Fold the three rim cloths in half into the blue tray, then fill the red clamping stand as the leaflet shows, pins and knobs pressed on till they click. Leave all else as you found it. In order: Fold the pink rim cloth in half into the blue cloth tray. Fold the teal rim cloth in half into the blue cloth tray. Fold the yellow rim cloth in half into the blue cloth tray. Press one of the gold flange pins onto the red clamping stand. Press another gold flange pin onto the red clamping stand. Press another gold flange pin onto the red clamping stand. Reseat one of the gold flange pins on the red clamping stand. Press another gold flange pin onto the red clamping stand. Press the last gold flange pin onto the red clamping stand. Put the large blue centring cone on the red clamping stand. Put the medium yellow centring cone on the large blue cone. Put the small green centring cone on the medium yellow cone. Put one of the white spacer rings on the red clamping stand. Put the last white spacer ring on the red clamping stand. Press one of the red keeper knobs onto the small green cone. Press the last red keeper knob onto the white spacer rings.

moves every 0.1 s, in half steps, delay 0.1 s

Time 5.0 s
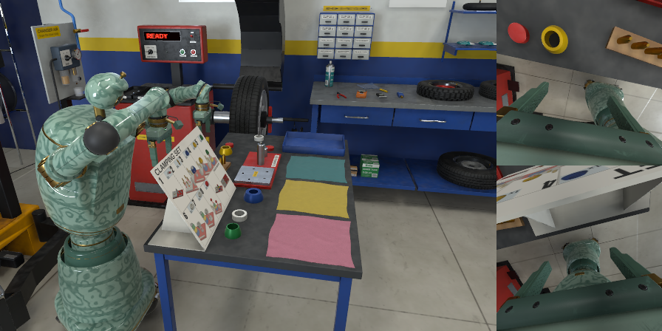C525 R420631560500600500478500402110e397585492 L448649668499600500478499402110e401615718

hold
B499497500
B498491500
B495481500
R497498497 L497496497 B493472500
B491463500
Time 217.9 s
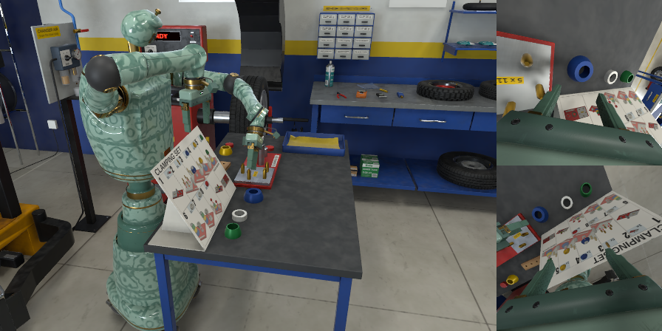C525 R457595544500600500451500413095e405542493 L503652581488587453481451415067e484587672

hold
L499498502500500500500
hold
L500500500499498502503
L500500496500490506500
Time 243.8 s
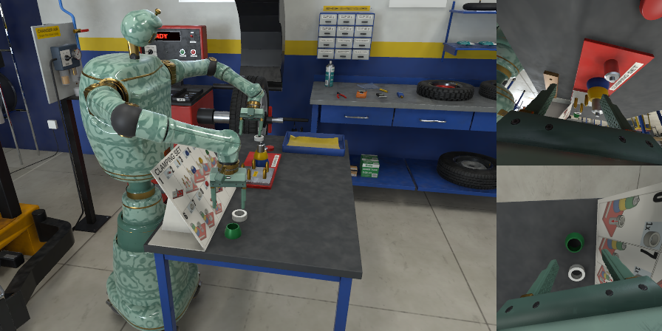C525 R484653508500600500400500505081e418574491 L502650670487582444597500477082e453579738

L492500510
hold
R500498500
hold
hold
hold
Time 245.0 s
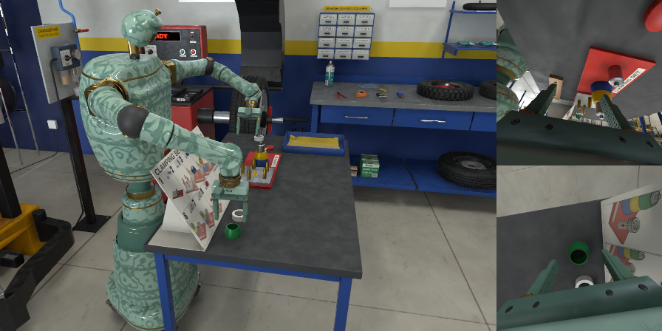C525 R485660506500600499401500514081e421573494 L499650673487582444597500477082e450579741

R500498500e518462519
Re519462521
hold
hold
R498498499
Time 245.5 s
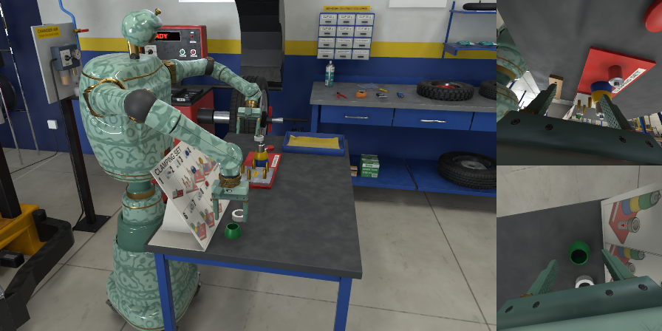C525 R485660506500600499401500514081e426564498 L499650673487582444597500477082e450579740

hold
hold
R502532510
R506562516e510558502
R505566513e506566500
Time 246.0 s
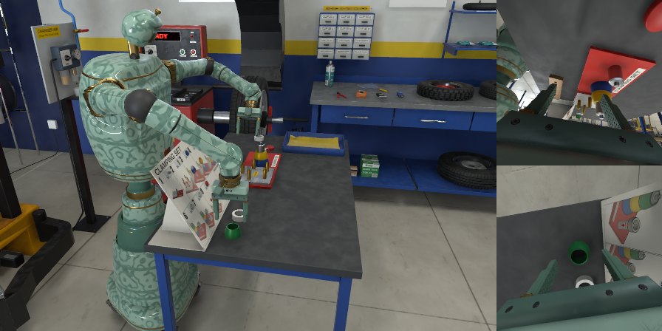C525 R485662506500600499401500514081e427566498 L499650673487582444597500477082e450579740

R501548503501500498500e499548497
R497538501e497542497
R496536500e497542497
R498522499500500500500
hold
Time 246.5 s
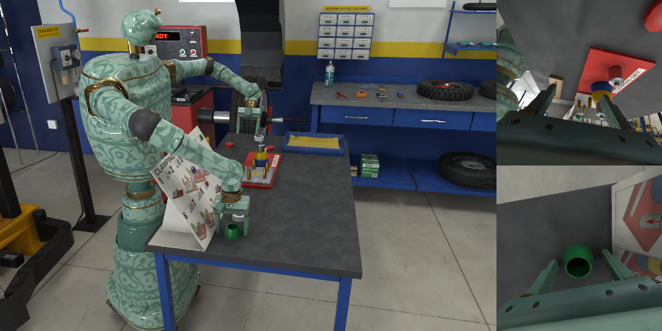C525 R486675508500600500401500514081e427579498 L499650673487582444597500477082e450579740

R500500500
hold
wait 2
R500502500500500500460e496508498
R500502500500500500460
R498502499500500500460
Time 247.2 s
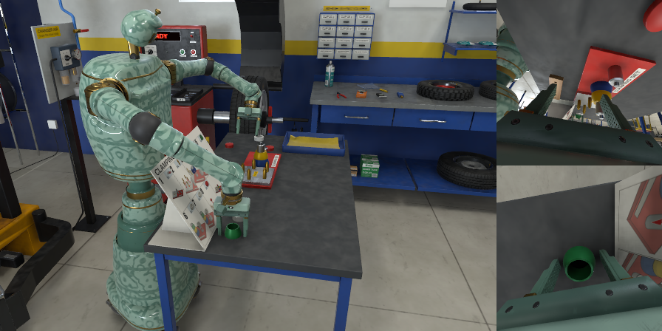C525 R486676508500600500401500514058e427581498 L499650673487582444597500477082e450579740

R498502499500500500490
R498502499500500500490
R498502499500500500490
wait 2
R498482499
R498462499
R503446503
R502442510
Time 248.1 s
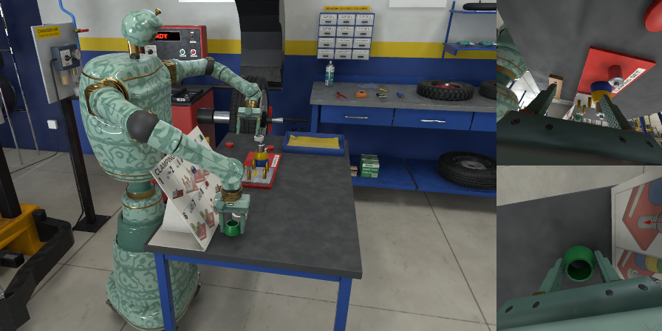C525 R486671507500600500401500514055e426579497 L499650673487582444597500477082e450579740

R502442510
R504442512
R505438530
R504434552
R506432563
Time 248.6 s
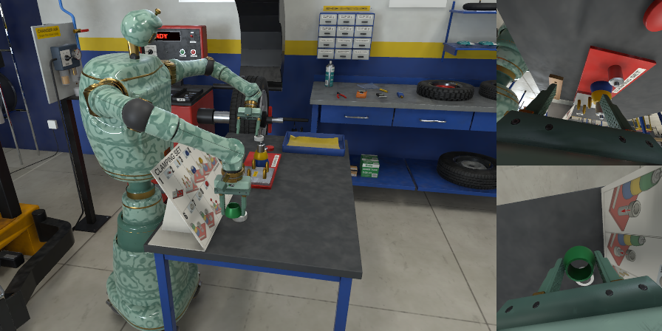C525 R487656513500600500401500514055e424570496 L499650673487582444597500477082e450579740

R507434566
R508450573
R509470582
R510480589
R512478590
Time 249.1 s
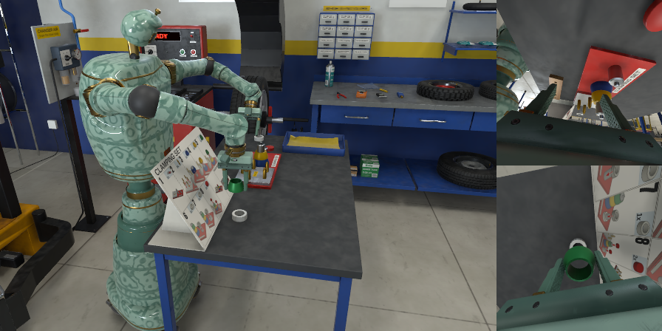C525 R489644531500600499401500514055e428562501 L499650673487582444597500477082e450579740

R512478590
R511480587501502498500
R512488585501504498500
R515494582503504499500
R518498581502506501500
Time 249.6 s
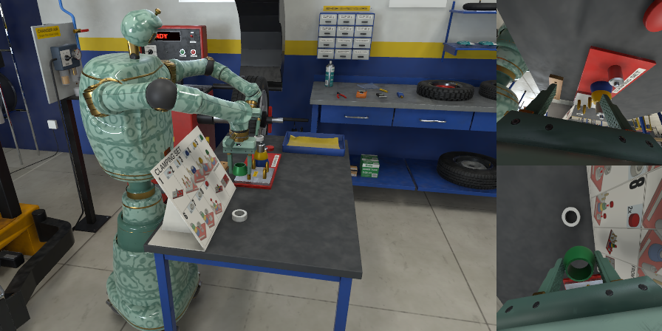C525 R492640554500600499401500515055e438560511 L499650673487582444597500477082e450579740

R517498583500506500500
R515496582500506500500
R515496578501506498500
R508498549
R503498519
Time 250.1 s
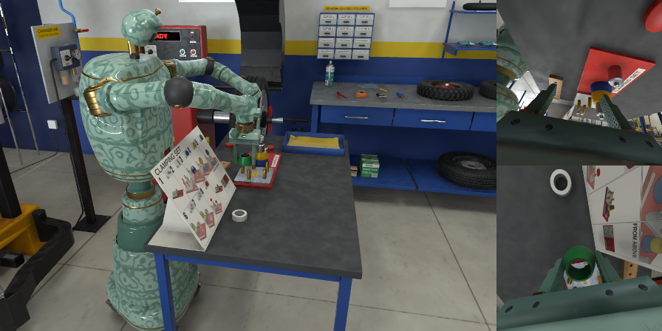C525 R496641575499600500402500521055e447562526 L499650673487582444597500477082e450579740

hold
R499496497
hold
hold
R501498498
